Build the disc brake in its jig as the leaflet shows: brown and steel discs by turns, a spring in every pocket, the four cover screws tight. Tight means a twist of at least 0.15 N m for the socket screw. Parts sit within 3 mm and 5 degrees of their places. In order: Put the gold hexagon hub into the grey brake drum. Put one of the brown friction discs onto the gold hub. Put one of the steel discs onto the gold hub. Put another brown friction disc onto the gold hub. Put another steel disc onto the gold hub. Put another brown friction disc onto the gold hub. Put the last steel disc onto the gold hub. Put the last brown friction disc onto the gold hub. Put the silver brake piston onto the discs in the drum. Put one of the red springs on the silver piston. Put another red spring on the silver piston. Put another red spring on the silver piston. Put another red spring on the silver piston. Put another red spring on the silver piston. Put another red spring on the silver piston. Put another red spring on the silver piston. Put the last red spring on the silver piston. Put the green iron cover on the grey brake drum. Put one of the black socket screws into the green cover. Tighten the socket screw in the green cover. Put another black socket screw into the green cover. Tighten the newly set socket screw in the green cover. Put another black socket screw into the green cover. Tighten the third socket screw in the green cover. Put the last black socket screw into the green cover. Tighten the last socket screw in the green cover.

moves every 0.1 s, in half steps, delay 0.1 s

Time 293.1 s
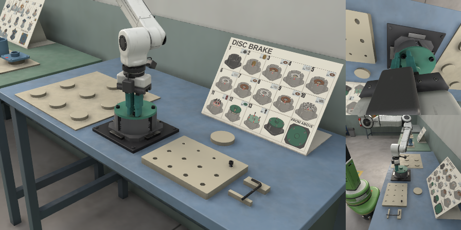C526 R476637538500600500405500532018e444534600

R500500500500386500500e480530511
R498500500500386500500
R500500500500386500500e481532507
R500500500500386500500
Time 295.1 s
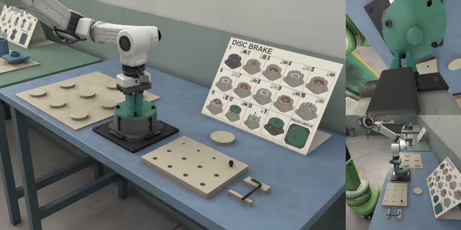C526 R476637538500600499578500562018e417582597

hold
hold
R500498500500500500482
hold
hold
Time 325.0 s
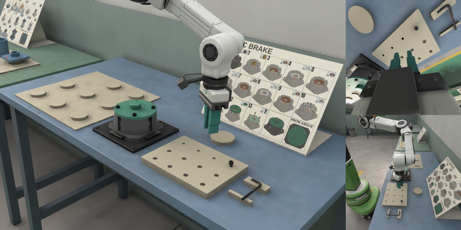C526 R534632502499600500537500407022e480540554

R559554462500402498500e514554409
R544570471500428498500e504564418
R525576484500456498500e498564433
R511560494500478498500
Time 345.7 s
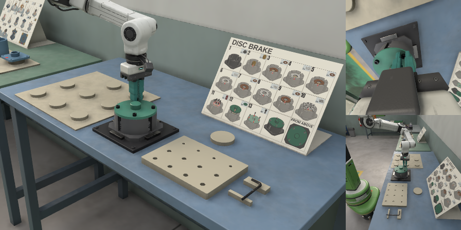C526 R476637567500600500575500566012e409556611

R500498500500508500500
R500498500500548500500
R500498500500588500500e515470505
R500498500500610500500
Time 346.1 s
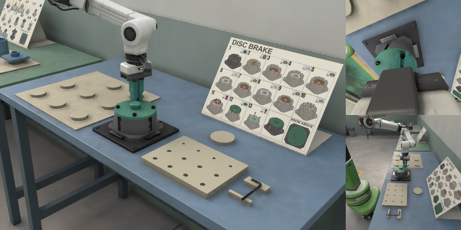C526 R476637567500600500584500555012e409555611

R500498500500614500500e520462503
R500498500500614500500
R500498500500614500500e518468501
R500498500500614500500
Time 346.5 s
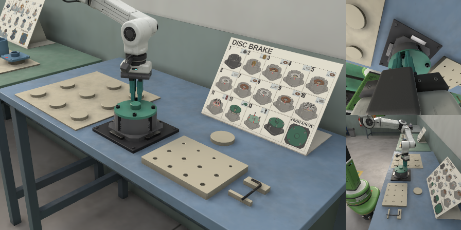C526 R476637567500600500597500476012e413548612

R500498500500614500500e516468501
R500498500500614500500
R500498500500614500500e516472499
R500498500500614500500
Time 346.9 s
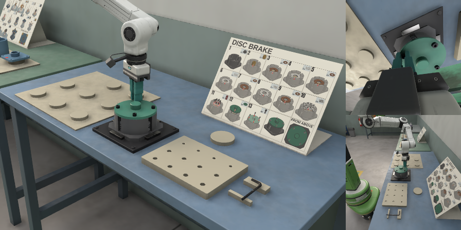C526 R476637567500600500547500412012e417542612

R500498500500614500500e517474497
R500498500500614500500
R500498500500614500500e515476497
R500498500500614500500
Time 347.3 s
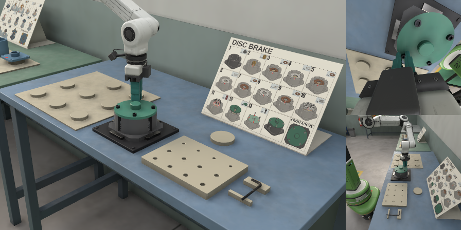C526 R476638567500600500466500406012e420537611

R500498500500614500500e511480498
R500498500500614500500
R500498500500614500500e515480497
R500498500500614500500
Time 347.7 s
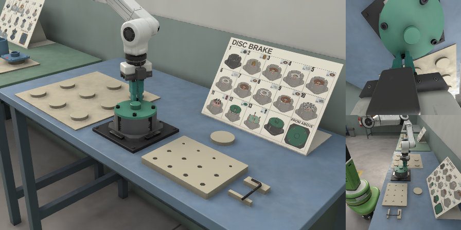C526 R476638567500600500407500462012e423533611

R500498500500614500500e511484496
R500498500500614500500
R500498500500614500500e513484494
R500498500500614500500
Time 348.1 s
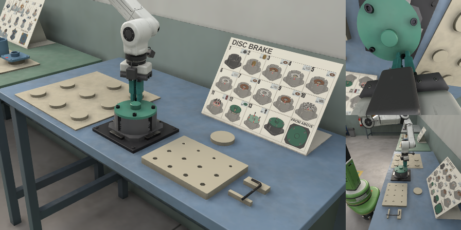C526 R476638567500600500410500543012e425530610

R500498500500614500500e509488495
R500498500500614500500e511488494
R500498500500608500500
R500498500500568500500
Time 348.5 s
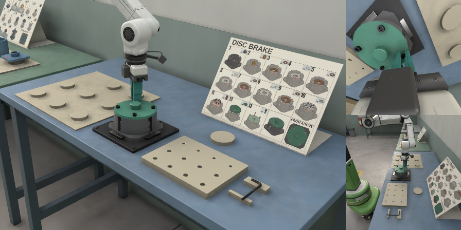C526 R476638567500600500472500596012e427527609

R500498500500526500500
hold
hold
R500498500500500500515
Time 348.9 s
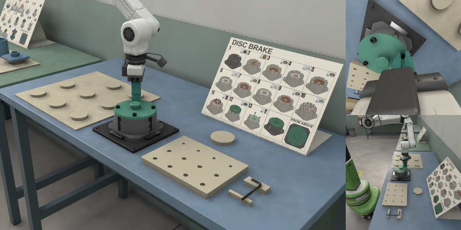C526 R476638567500600500502500600012e427526609

R500498500500500500506
hold
hold
R500500500500492500500e504494499
R500500498500452500500e504500499
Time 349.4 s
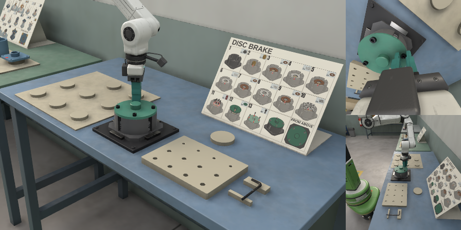C526 R476637567500600500502500600018e427526609

R500500498500410500500
R500500500500390500500e489514504
R500498502500386500500
R500498500500386500500e496508501
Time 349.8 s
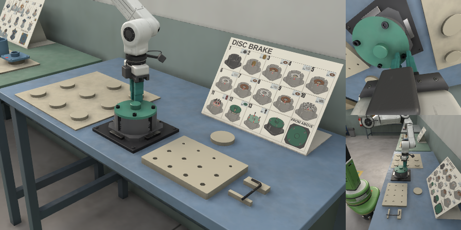C526 R476638567500600500441500581018e426527609

R500498500500386500500
R500502500500386500500
R500502500500386500500e491518505
R500498500502386500500
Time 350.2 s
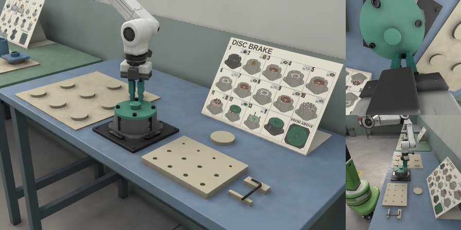C526 R476638567500600499401500511018e424530610

R500498498500386500500e491514503
R498500500500386500500
R500500500500386500500e487518504
R500498500500386500500
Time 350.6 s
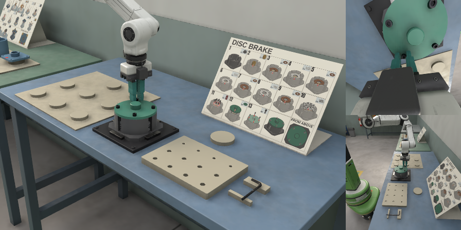C526 R476638567500600500425500433018e422534611

R498500500500386500500e492518501
R500500500500386500500
R500498500500386500500e487522502
R498498500500386500500e490520500
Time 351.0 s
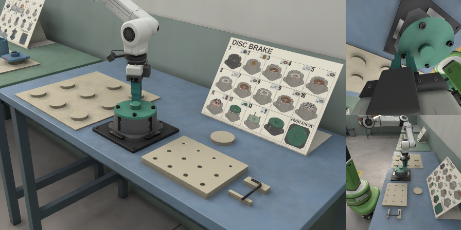C526 R476638567500600500500500400018e419538611

R498500498500386500500
R500500500500386500500e486524502
R500500500500386500500
R500500500500386500500e486526500
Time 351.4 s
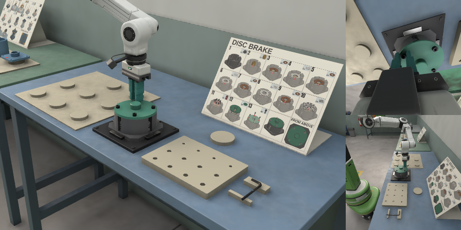C526 R476638568500600500574500433018e416543612

R500500498500386500500
R500500500500386500500e482530499
R500500500500386500500
R500498500500386500500e482532497
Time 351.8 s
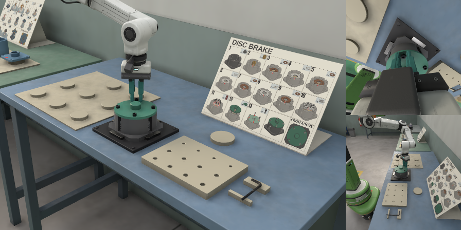C526 R476638567500600500600500510018e413549612

R500500498500394500500
R498500498500432500500
hold
R500498500
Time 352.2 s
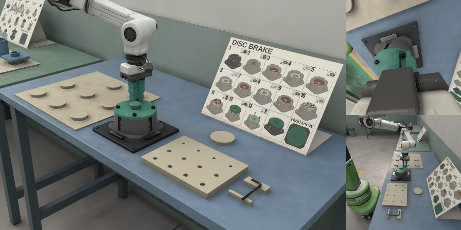C526 R476638567500600499576501566018e409556611

hold
R500500500500500500482
R500500500
hold
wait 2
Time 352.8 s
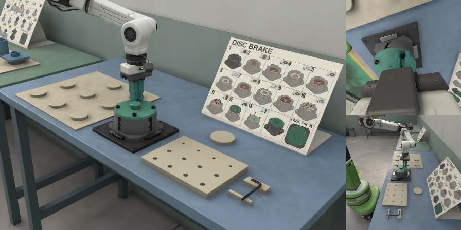C526 R476638567500600499575501566012e409556611

hold
R500498500500508498500
R500498500500546498500e510478504
R500500500500588500500
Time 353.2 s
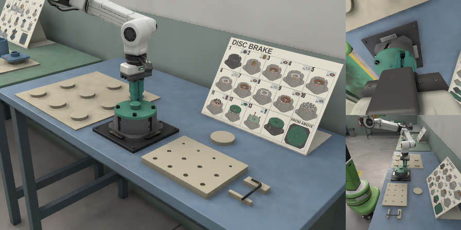C526 R476638567500600499579500561012e409556611

R500500500502610500500e522464504
R500500500502614500500
R500500500500614500500e520466501
R500498500500614500500
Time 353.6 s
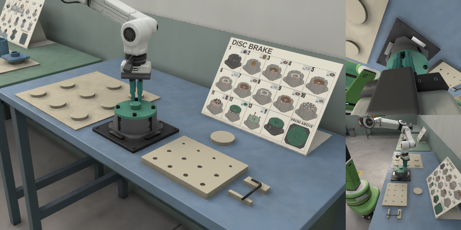C526 R476638567500600500599500487012e413549612

R500500500500614500500e518468501
R500500500500614500500
R500500500500614500500e516474499
R500500500500614500500
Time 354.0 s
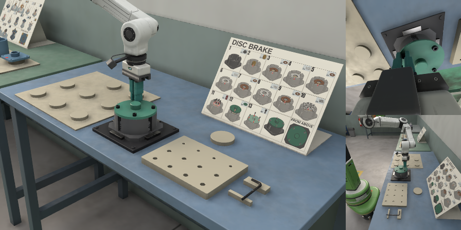C526 R476638567500600500556500417012e416543612

R500500500500614500500e516470499
R500500500500614500500
R500500500500614500500
R500500500500614498500e513480496
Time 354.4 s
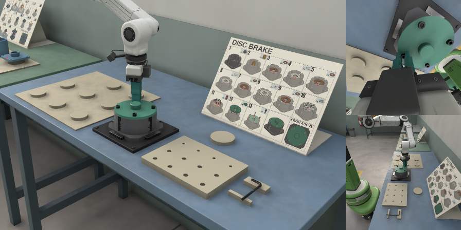C526 R476638567500600500476500403012e420537611

R500500500500614498500
R502500500500614500500
R502500500500614500500e517480495
R502498500500614500500
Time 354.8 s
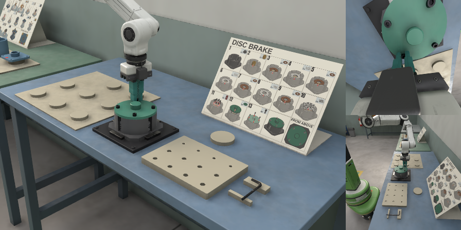C526 R476638567500600500412499452012e422534611

R500498500500614498500e511484496
R500498500500614498500
R500498500500616500500e511484496
R500498500500614500500
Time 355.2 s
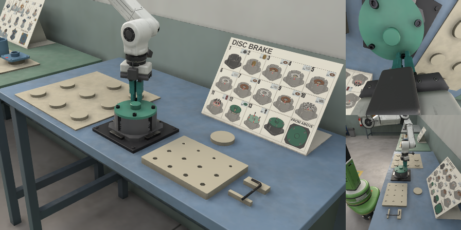C526 R476638567500600500406500533012e424530610

R500498498500614500500e513484494
R500498498500614500500
R500500498500614500500e511484496
R500500500500606500500
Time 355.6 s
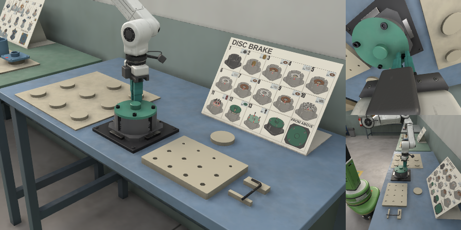C526 R476638567500600500462500592012e427527609

R500498500500568500500
R500498500500526500500
hold
hold
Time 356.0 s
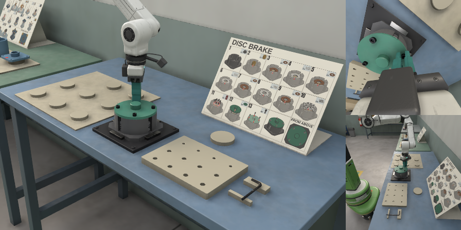C526 R476638567500600500502500600012e428526608

R500498498500500500514
R500498498500500500506
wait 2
R500500502500492500500
R500500502500454500500e496504501
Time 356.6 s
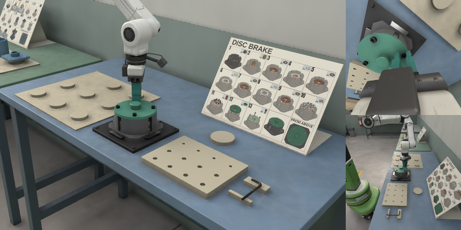C526 R476638567500600500502500600018e428526608

R500500500500412500500
R500500500500390500500e491508505
R498498500500386500500
R500500500500386500500e493510503
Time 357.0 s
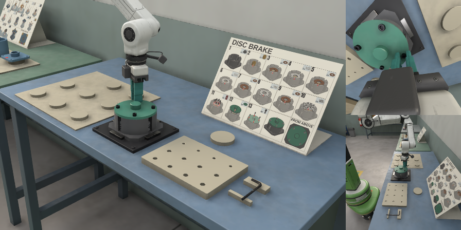C526 R476638567500600500451500587018e427527609

R500500500500386500500
R500500500500386500500e496512501
R498500500500386500500
R500500500502386500500
